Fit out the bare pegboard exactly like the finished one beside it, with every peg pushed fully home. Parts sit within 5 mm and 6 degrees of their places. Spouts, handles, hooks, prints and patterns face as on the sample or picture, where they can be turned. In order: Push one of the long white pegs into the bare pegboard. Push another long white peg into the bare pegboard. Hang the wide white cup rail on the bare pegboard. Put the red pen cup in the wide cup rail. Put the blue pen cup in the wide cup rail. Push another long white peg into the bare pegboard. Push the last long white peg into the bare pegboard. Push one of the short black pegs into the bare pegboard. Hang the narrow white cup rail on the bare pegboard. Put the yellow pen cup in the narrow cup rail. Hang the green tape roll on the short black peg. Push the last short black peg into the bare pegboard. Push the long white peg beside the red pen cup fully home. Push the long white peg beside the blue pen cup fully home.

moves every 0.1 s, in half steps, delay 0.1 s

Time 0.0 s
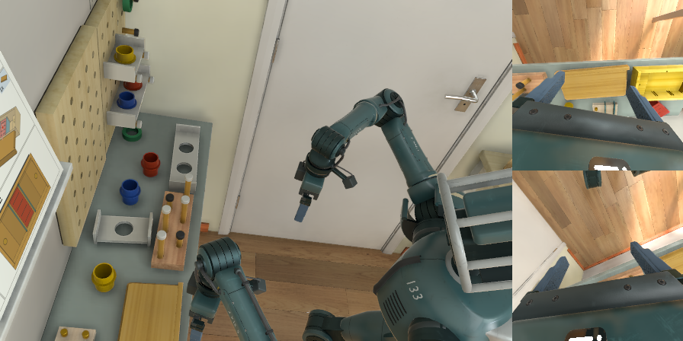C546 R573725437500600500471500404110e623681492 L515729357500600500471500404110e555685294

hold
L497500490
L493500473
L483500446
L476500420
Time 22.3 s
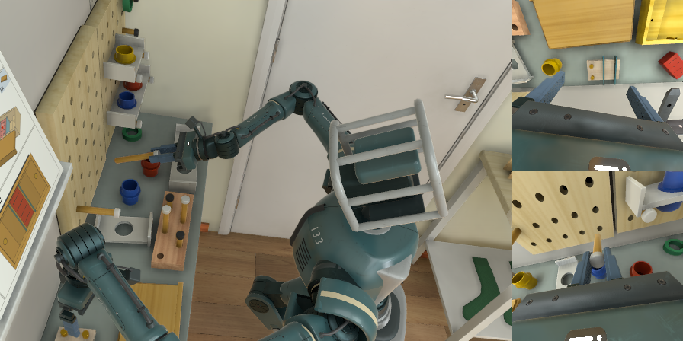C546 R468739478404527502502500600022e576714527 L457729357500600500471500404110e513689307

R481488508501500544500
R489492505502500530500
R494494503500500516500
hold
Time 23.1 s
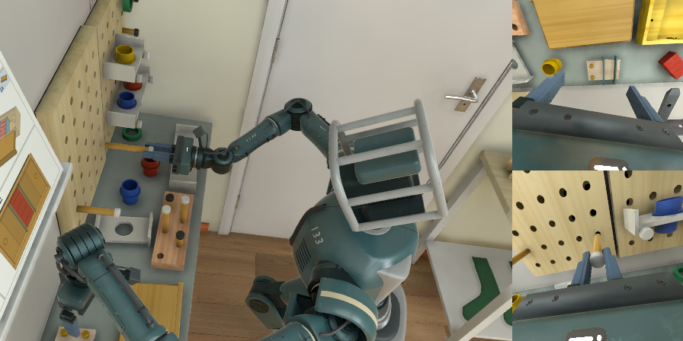C546 R464737479400499502502501600022e576724526 L457729357500600500471500404110e513689307

R492500501500500502500
R484500504500500504500
R480500502
R480500500
R480500500
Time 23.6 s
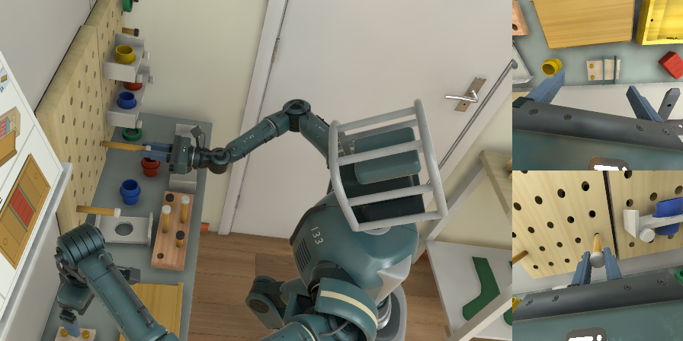C546 R462737480400498502502500600022e575725525 L457729357500600500471500404110e513689307

R482500502
R486500502
hold
R492500501
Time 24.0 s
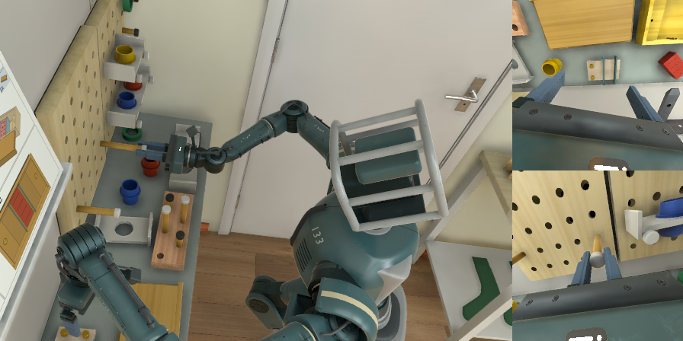C546 R459737480400498502502500600022e573725524 L458729357500600500471500404110e513689307

hold
R490500501
R472500501
R454500500
R456500499
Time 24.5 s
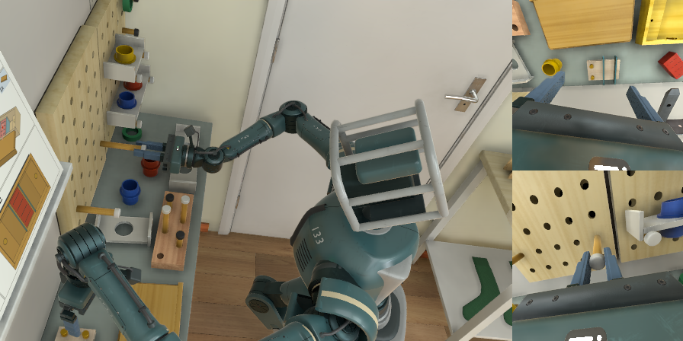C546 R457737480400497502502500600023e572725523 L458729357500600500471500404110e513689307

R468500502
hold
R488500501
R490500501
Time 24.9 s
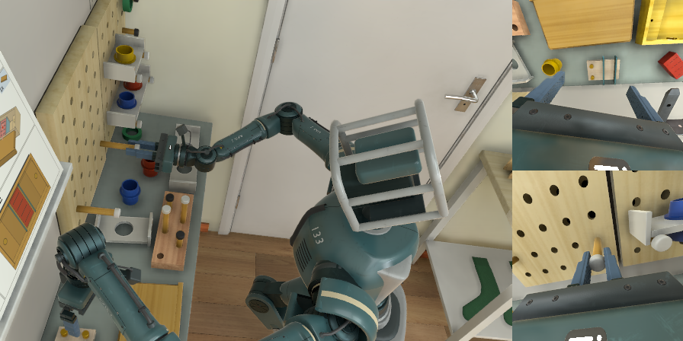C546 R452737480400498502502500600022e568726521 L458729357500600500471500404110e513689307

hold
hold
hold
R492500501500500500512
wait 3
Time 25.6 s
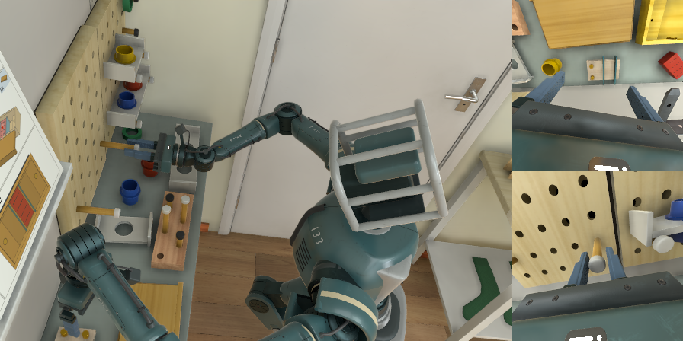C546 R451737480400498502502500600034e568726521 L457729356500600500471500404110e513689307

R508500499
R520500500
R534500500
R548500498
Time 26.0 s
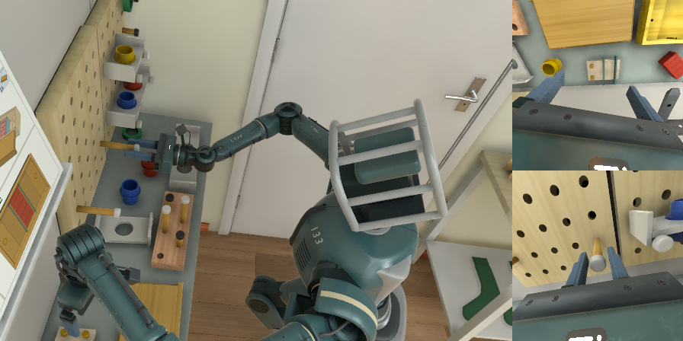C546 R453737480400498502502500600034e569726521 L457729357500600500471500404110e513689307

R550500498
R540500499
R524498499
hold
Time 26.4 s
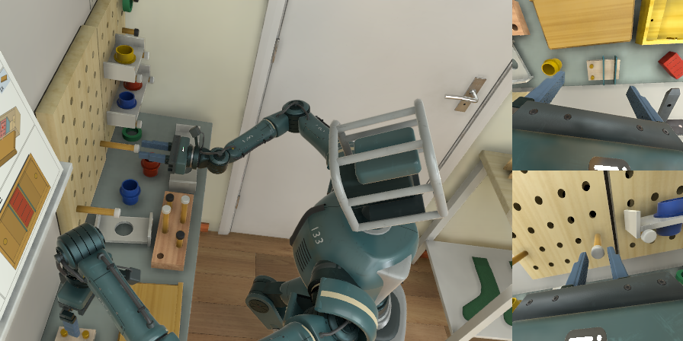C546 R463737480400498502502500600034e576725525 L458729357500600500471500404110e513689307

hold
hold
R500500500500500500465
hold
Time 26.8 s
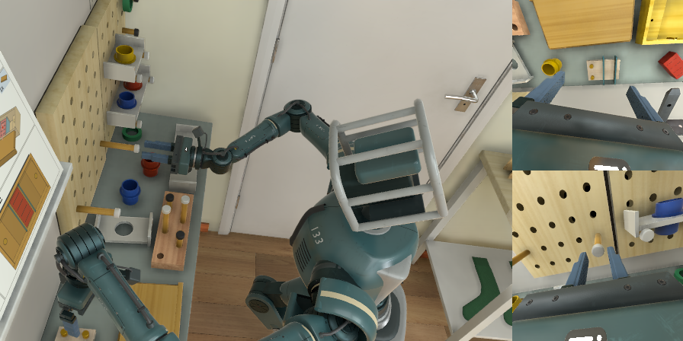C546 R464737480400498502502500600030e576725525 L457729357500600500471500404110e513689307

hold
hold
hold
hold
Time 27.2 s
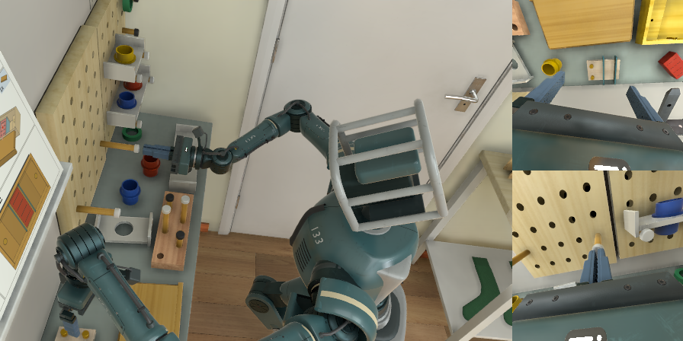C546 R464737480400498502502500600000e576725525 L458729357500600500471500404110e513689307

R494502501
R482502500
R478502501
R480500500
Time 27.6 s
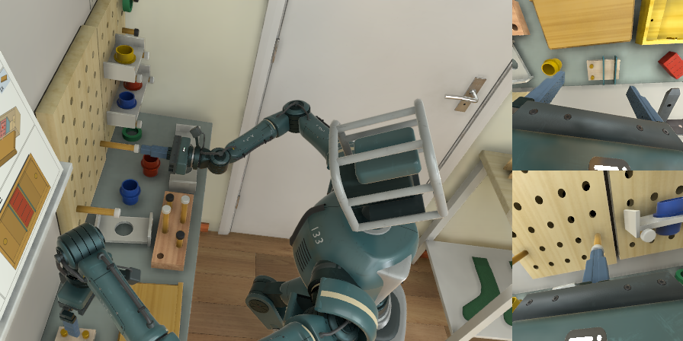C546 R461737480400498502502500600000e574726524 L457729357500600500471500404110e513689307

R486500504
R484498502e490490497
R480498502e487492495
R474498503
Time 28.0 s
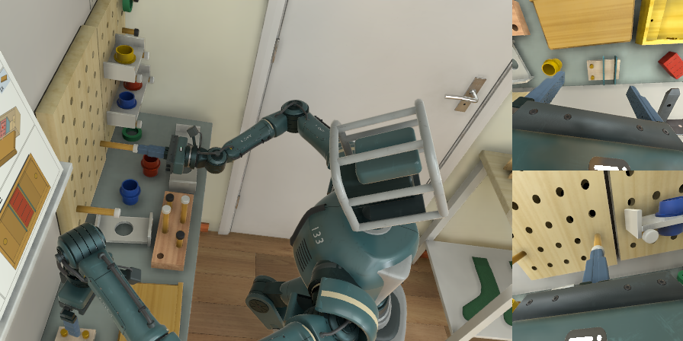C546 R460737480400498502502500600000e573725524 L458729357500600500471500404110e513689307

R472498505
hold
R480498504
R494498503
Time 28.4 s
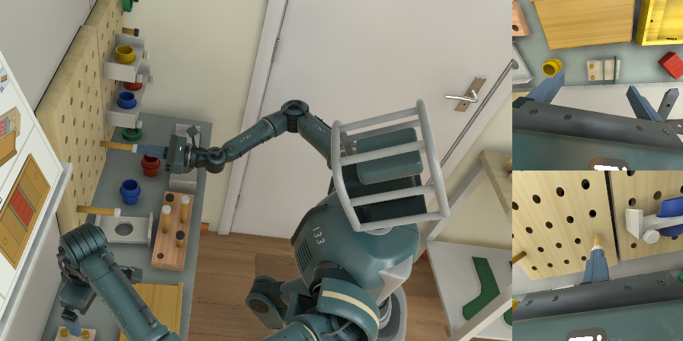C546 R460737480400498502502500600000e573725524 L458728357499600500471500404110e513689307

R512504501
R534514500
R540516499
R524508499
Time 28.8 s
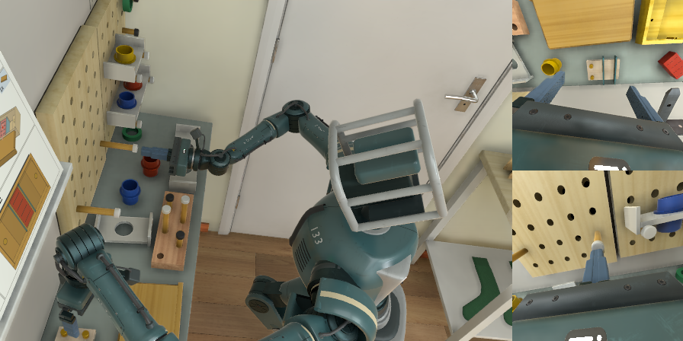C546 R464739480400498502502500600000e575725525 L457729356500600500471500404110e513689307

R506502499
hold
hold
hold
R512512503501498490520
